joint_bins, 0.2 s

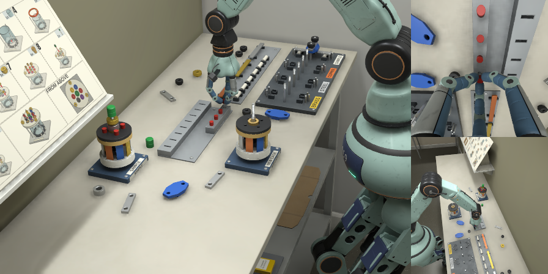R joints 35 28 110 7 36 19, 368 -266 54, 0 0 -100, 51 -86 0, 7, tips 0 -10 146, 11 6 146, -10 6 146. Torso joints 279. Base. Camera 636 1422 977, -10 -84 -52, -99 15 -4

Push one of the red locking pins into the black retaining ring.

124 109 133 125 141 142 0 128 128 128 128 128 128 128 128 128 128 128 128 128
